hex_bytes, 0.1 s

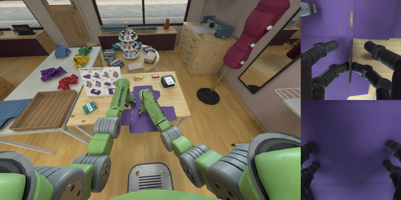R -30 758 429, 0 100 0, -100 0 -9, 109, tips 19 -63 146, 18 63 146, -18 63 146, -18 -63 146. L -172 714 502, 5 100 6, -100 5 -8, 40, tips 19 28 147, 18 -28 147, -18 -7 142, -18 7 142. Base. Camera 774, 0 79 61, 100 0 0

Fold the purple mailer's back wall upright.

8008008008008008001A58017F37FC8008008008008008008008008008547FE7E67FD8017F2AEF800800800800800800800800800800800800800800800
